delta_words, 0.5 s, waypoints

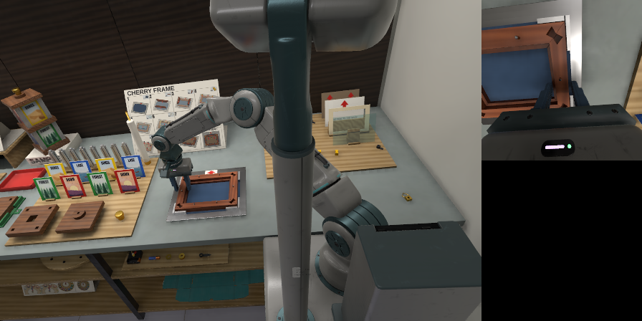R -314 736 782, 0 100 0, -100 0 0, 38. Base. Camera 768, -8 63 77, 99 13 0

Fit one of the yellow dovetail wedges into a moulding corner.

R right 18 up 29 away 7 tipaway 1 cw 2 tipright 1
